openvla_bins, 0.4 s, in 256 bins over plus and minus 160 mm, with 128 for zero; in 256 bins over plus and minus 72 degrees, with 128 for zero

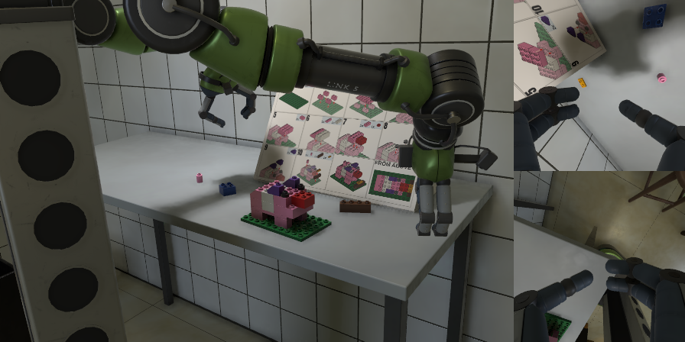R 260 89 719, 5 95 31, -16 32 -93, 14, tips 0 -16 129, 12 15 130, -12 15 130. L -56 -124 1183, 31 80 51, -91 40 -8, 45, tips 0 31 130, 12 -31 131, -12 -31 131. Base. Camera 1138, -6 -95 -31

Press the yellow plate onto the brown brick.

128 128 128 128 128 128 27 128 128 128 128 128 128 128 128 128 124 125 137 112 80 95 91 128 128 128 128 128 128 128 128 128 128 128 128
